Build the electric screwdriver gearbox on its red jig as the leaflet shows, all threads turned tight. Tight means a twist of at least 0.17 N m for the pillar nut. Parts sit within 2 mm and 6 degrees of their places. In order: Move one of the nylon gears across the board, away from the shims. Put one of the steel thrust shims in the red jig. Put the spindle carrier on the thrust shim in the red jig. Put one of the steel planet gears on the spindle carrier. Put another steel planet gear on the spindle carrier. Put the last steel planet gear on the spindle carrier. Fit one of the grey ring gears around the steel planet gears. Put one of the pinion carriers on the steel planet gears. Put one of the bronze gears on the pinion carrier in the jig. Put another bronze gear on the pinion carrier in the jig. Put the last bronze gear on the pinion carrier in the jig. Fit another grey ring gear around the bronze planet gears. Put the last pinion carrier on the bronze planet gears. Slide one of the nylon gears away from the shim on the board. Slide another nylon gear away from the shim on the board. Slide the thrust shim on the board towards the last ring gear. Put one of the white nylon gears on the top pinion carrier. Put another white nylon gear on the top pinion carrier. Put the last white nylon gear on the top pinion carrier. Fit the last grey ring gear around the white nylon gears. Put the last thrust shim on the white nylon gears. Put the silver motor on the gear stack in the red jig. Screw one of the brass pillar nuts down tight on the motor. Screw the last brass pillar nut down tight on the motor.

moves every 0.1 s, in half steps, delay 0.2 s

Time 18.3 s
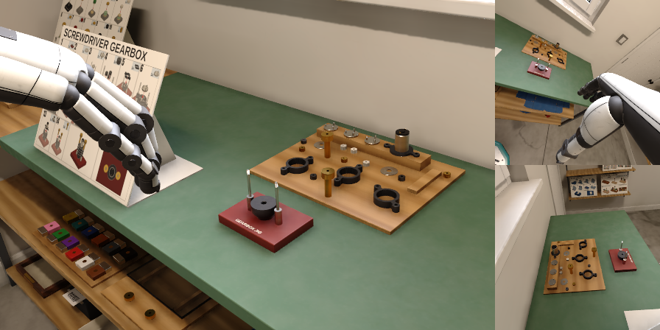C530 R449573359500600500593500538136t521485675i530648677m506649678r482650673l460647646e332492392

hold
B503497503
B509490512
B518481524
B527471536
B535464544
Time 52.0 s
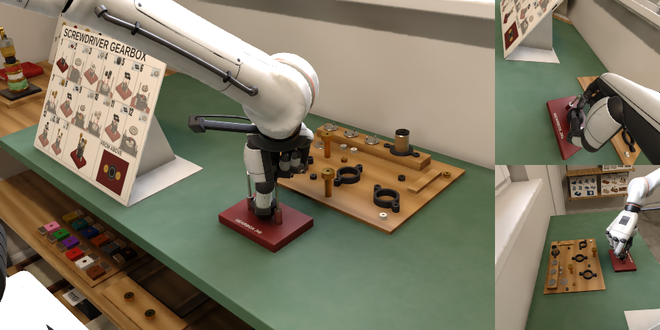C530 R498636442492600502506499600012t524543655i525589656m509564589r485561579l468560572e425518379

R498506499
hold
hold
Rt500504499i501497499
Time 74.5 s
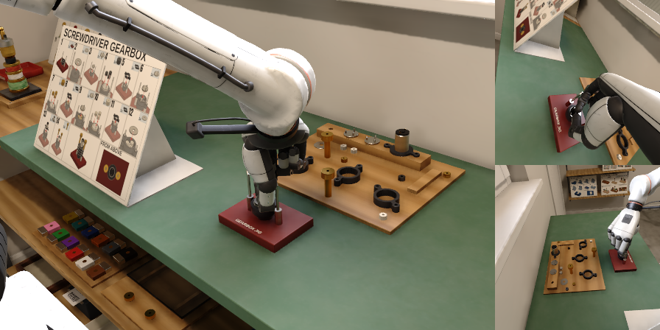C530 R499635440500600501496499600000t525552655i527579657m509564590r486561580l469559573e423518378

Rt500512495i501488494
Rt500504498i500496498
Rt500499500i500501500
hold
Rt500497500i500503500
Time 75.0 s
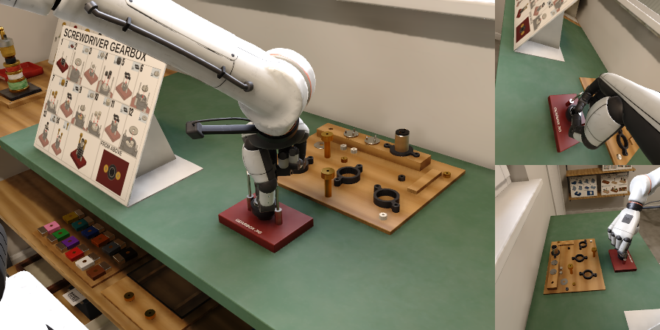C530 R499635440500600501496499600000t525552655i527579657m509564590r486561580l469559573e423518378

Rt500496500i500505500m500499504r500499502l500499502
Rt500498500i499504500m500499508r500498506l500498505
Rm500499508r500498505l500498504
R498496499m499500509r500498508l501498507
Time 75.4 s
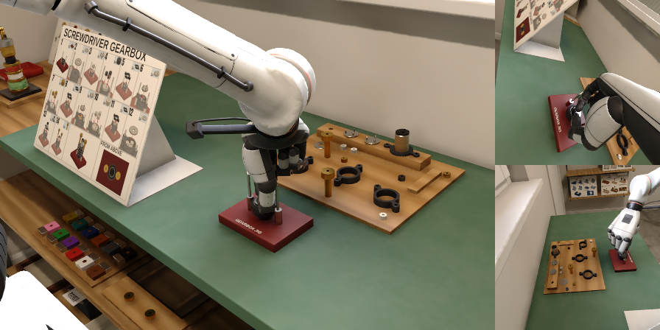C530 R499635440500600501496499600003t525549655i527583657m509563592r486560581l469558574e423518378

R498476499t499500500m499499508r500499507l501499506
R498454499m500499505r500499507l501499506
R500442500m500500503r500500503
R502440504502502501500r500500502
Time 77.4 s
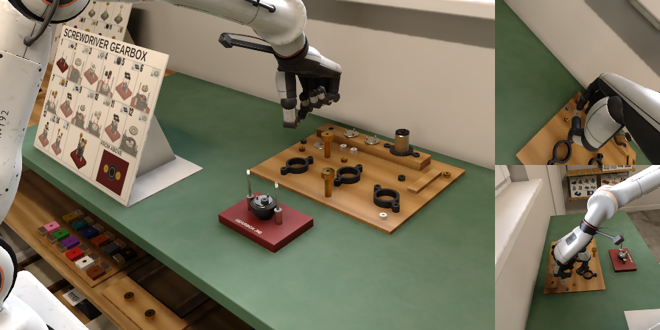C530 R521630507499600499550501586006t524547655i525587656m509562605r486557594l470555584e440530405

R507522515502504497500
hold
hold
hold
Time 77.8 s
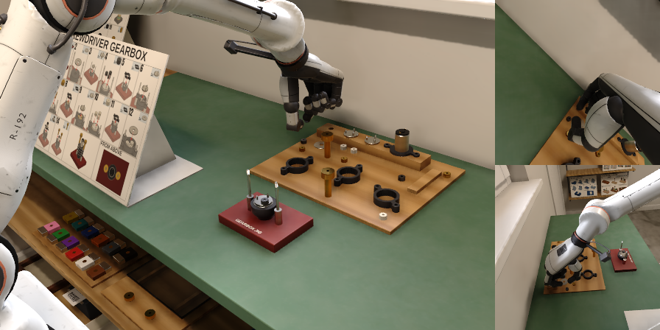C530 R524636514500600500556500583006t524547655i525587656m509562605r486557594l470555584e444536413

R497516500
R494532501
R496540499
R498532499
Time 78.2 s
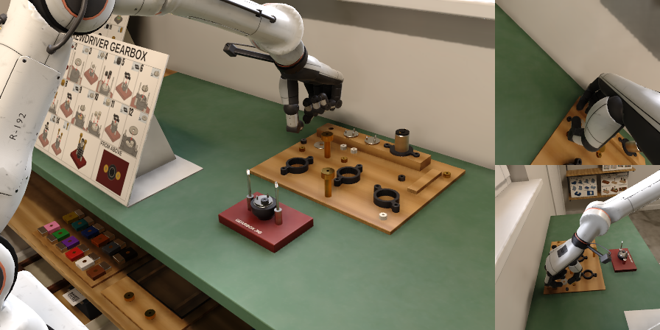C530 R524636515501600500555499583006t524547655i525587656m509562605r486557594l470555584e444536413

R498524499
R498516499
R500508497
hold
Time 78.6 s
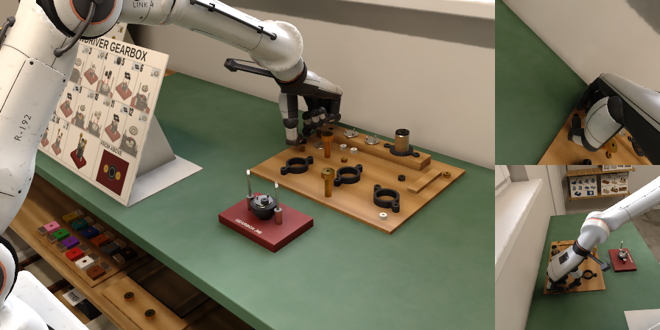C530 R523645515500600500556500583006t524547655i525587656m509562605r486557594l470555584e445538415

hold
hold
Rt500506500i500495500
hold
hold
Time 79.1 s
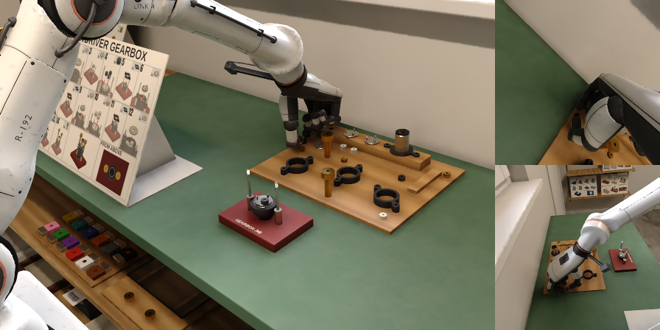C530 R523646515501600500556499583006t524547655i525587656m509562605r486557594l470555584e445538415

Rt500503500i500495500
Rt500502500
Rt500503500i500495500
Rt500499499i500499499
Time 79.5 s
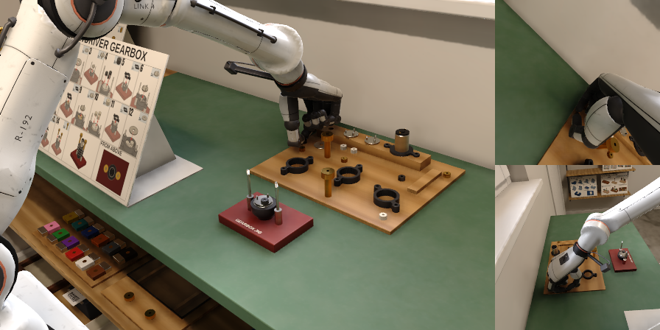C530 R523646515501600500555499583000t524553655i526581657m509562605r486557594l470555584e445538415

Rt501501498i501498498m500500498r500500498l500500498
Rm500500496r500500496l501501497
Rt500503499i500498499m500500495r500500496l501501496
R498494499i500498500m500500496r500500496l501501497
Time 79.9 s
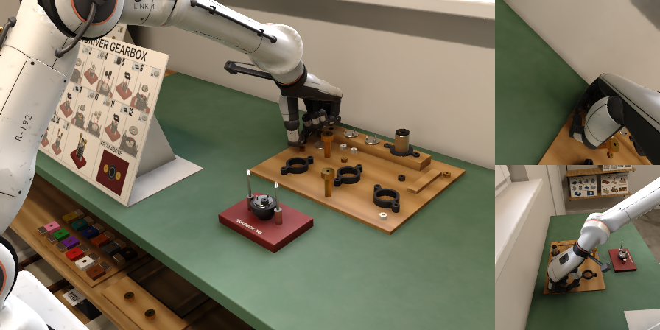C530 R523646515501600500555499583000t524553654i526580656m509562604r486557592l470555583e445538415

R498484499m500500496r499501497l500501497
R501472498r499501497
R501462498
R500468497
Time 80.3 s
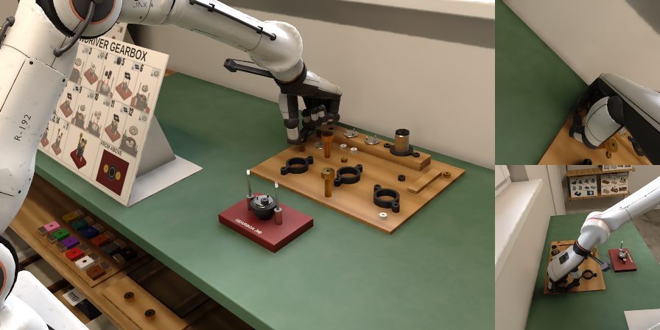C530 R523644515501600500555499583000t524553654i526580657m509562598r486558587l470557579e445538415

R498480499
hold
hold
hold
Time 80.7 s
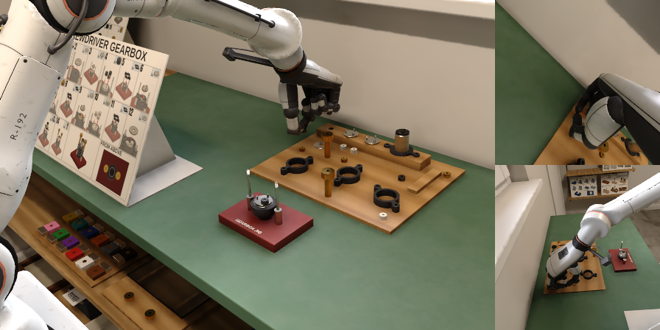C530 R523639515501600500556499583000t524553654i526580657m509562597r486558586l470557578e444536413

R496482482t501504499i500496498
R490466463500502500500t502507497i501493496m500501497r500501497l500500498
R482456437503504500500m500500496r500501496l500501497
R474462417500506500500t501508496i501492496m500500496r500501496l501501497
R471468404499506502500m500500496r500501497l501501497
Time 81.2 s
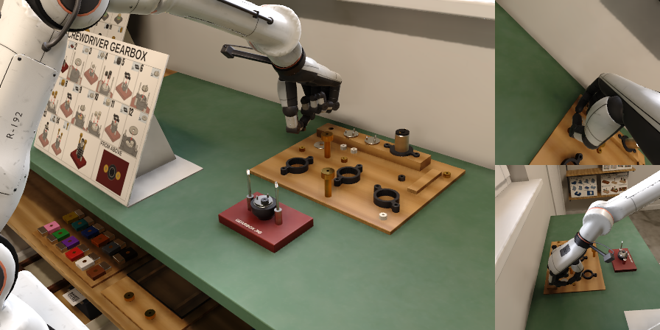C530 R523637513501600500556499583000t524553655i526580657m509562597r486558586l470557578e442534411

R469474403499506502500m500501497r500501497l500501497
R469476400499508502500m500501497r500502498
R469476403496506502500
R469476400496506502500
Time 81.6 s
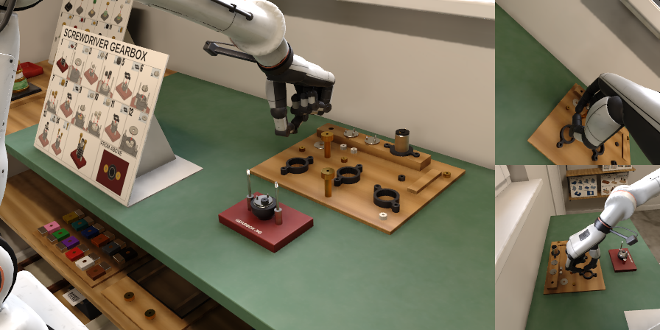C530 R516628492501600502560498580000t524553655i526580657m509563591r486560581l469559574e431523396

R470476402496506502500
R470478399498506503500
R470480402498506503500
R469484403496506502500
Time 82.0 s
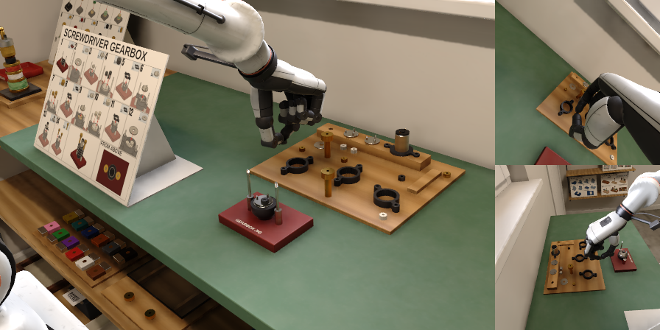C530 R510624474502600502564498577000t524553655i526580657m509563589r486561580l469559573e419517382

R470488409496506502500
R479502427496504502500
R487518451496504502500
R494536474
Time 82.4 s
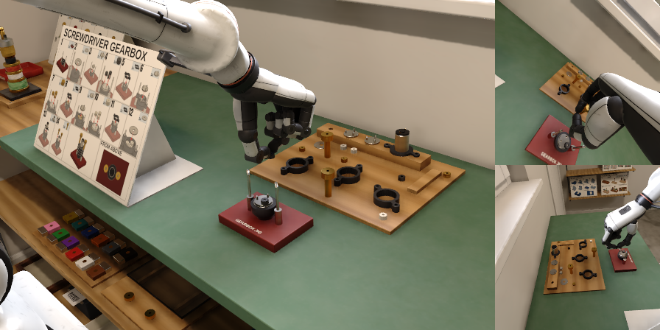C530 R503620451501600502568498574000t524553655i526580657m509563589r486561580l469559573e404516371

R497546490
R500548497t501506497i501494497m500501499r499501499
R501542498t501504498i501496498m500501500r499500499
R500524497m500500501r500499500l501500501
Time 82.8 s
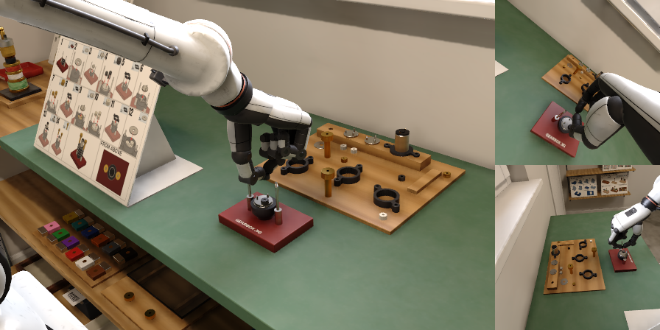C530 R501627445501600501569499572000t524553655i526580657m509563589r486561580l469559573e403516370

Rm500499502r500499501
R500498500501500498500m500499502
R500498500r500500501
hold
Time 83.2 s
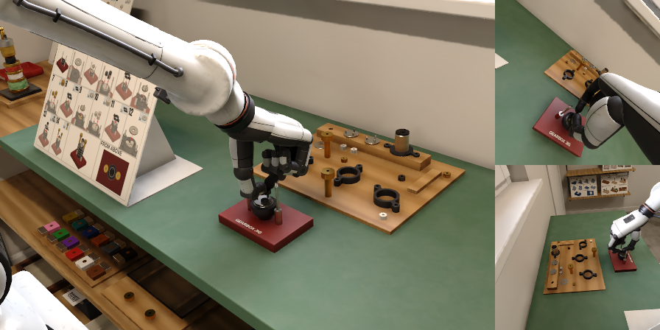C530 R501633444500600500569500572000t525553655i526580657m509563590r486560580l469559573e405516372

Rt501505498i501495498
R500500500t501507496i501493496
Rt501508496m500501499r500500499
R500504500i501492496r500501498l500500499
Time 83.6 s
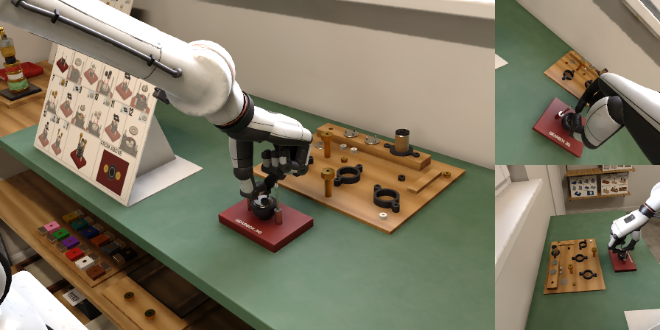C530 R501633444501600501569499572000t525553655i526580657m509563591r486560581l469559573e405516371

R501506498t501507497i501493497m500501498
hold
R500500500
hold
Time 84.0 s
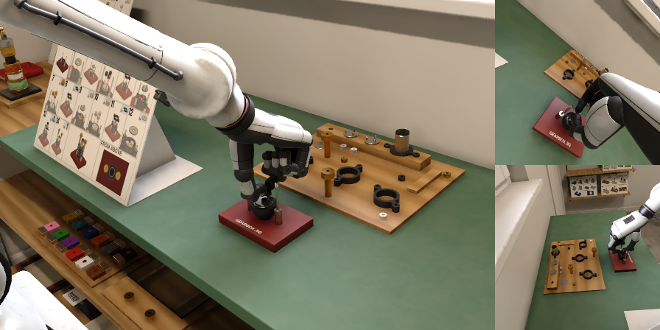C530 R501634445501600500569499573000t525553655i526580657m509564590r486561580l469559573e406516372

hold
hold
hold
R501502498
